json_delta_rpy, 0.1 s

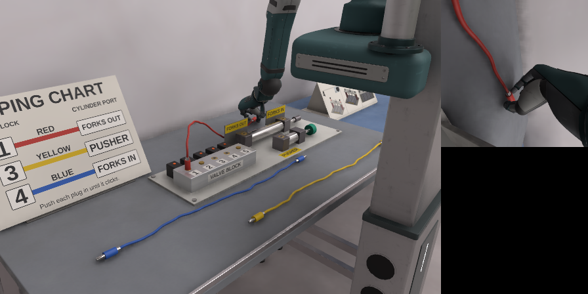R 577 -311 864, 8 -58 -81, 99 15 0, 13, tips 15 27 124, 15 66 125, 7 44 74. Base. Camera -290 907 1403, 59 -70 -41, -76 -65 1

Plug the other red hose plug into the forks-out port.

{"arm": {"grip": 0.10, "thumb": {"thumb_x": 0.7, "thumb_y": 4.7, "thumb_z": 0.0}, "index": {"index_x": 1.1, "index_y": -6.1, "index_z": 0.0}}}
